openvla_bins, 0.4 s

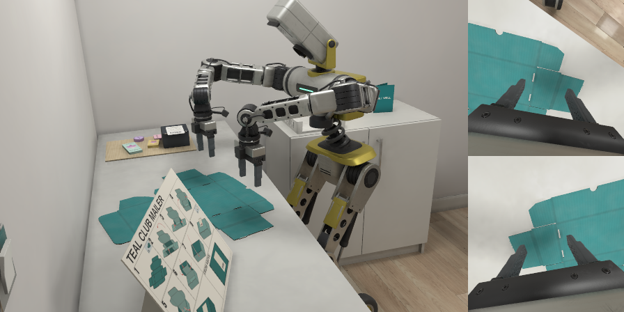R -104 -21 1744, 6 94 34, 50 27 -82, 80. L 52 69 1493, 3 92 39, 51 32 -80, 80. Base. Camera 1534, -5 -93 -37

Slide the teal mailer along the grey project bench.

143 198 134 133 127 129 185 120 184 172 125 129 127 185 128 128 128
